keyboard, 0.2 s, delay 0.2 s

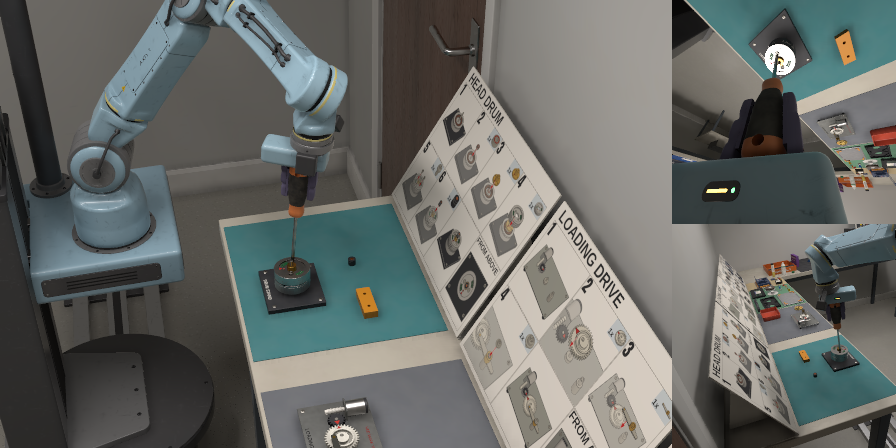R -64 1007 1440, -10 99 0, 98 10 -20, 31. Base. Camera 2006, -1 60 80, 100 2 0

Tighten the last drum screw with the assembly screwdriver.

> a5 r4 w1 q6 l1 x31
